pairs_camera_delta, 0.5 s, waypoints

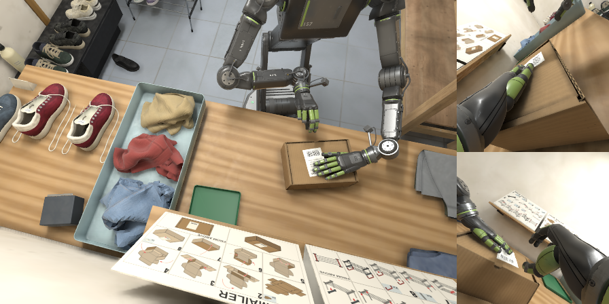R 319 -95 1006, 6 96 26, 2 26 -97, 45, tips 15 17 124, 24 77 125, 7 76 125, -10 41 66, -22 40 59. L 428 63 1079, -35 41 84, 91 -6 41, 31, tips 56 -103 75, 27 -144 96, 4 -155 101, -18 -145 97, -40 -122 86. Base. Camera 1078, -1 -34 -94

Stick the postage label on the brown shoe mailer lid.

R: position x=-26 y=-9 z=-29 rotation rx=-1.4 ry=+0.1 rz=+0.0 grip=+1 thumb thumb_x=+0 thumb_y=+0 thumb_z=+0 index index_x=-1 index_y=+0 index_z=-1 middle middle_x=+0 middle_y=+0 middle_z=+0 ring ring_x=+0 ring_y=+0 ring_z=-1 little little_x=+1 little_y=-1 little_z=+1 | L: position x=+3 y=-10 z=-10 rotation rx=+1.9 ry=+2.9 rz=-1.7 grip=-11 thumb thumb_x=-2 thumb_y=-2 thumb_z=-1 index index_x=-1 index_y=+9 index_z=+10 middle middle_x=-1 middle_y=+11 middle_z=+11 ring ring_x=-2 ring_y=+8 ring_z=+8 little little_x=+0 little_y=-1 little_z=-2 | base forward=+0 left=+0 turn_left=+0.0
